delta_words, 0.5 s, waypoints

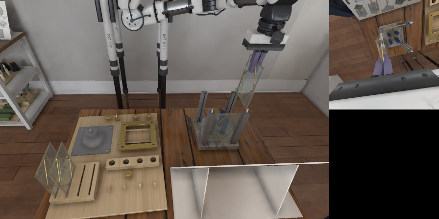R 310 300 551, 0 100 0, -100 0 -4, 3. Base. Camera 646, 2 67 74, 100 -3 0

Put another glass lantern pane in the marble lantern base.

R down 113 near 1 close 3
